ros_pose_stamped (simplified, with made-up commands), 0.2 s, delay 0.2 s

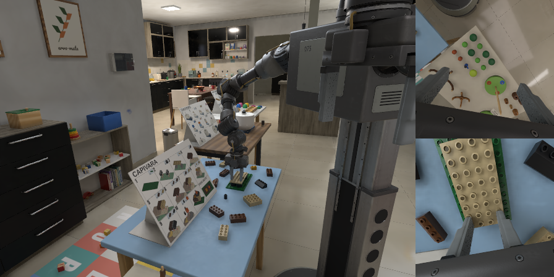R 261 -370 52, 0 0 -100, -78 63 0, 38. L 410 418 537, 0 0 -100, 0 100 0, 110. Base. Camera 690 667 619, -25 -92 -30, -96 27 -3
right_pose: {position: {x: 0.2610, y: -0.3695, z: 0.0525}, orientation: {x: -0.431, y: 0.902, z: -0.002, w: 0.002}}
right_gripper: {position: 0.0377}
left_pose: {position: {x: 0.4103, y: 0.4183, z: 0.5366}, orientation: {x: 0.000, y: -1.000, z: 0.000, w: 0.000}}
left_gripper: {position: 0.1100}
base: {forward: 0.0000, left: 0.0000, turn_left: 0.000}

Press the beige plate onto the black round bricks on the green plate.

right_pose: {position: {x: 0.2609, y: -0.3696, z: 0.0432}, orientation: {x: -0.432, y: 0.902, z: -0.001, w: 0.001}}
left_pose: {position: {x: 0.4105, y: 0.4182, z: 0.5366}, orientation: {x: 0.000, y: -1.000, z: 0.000, w: 0.000}}
base: {forward: -0.0001, left: 0.0000, turn_left: 0.000}
